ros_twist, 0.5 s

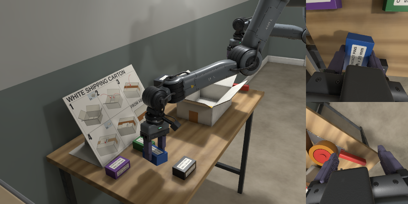R 323 -222 162, 0 0 -100, -70 -71 0, 94. L 304 690 75, -4 14 -99, -26 -96 -13, 52. Camera -152 1310 659, 53 -73 -44, -82 -57 -5

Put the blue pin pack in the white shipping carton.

right_twist: {linear: {x: 0.000, y: 0.000, z: 0.000}, angular: {x: 0.00, y: 0.00, z: 0.00}}
right_gripper: {position: 0.094}
left_twist: {linear: {x: 0.062, y: -0.200, z: 0.121}, angular: {x: 0.04, y: -0.01, z: -0.45}}
left_gripper: {position: 0.042}
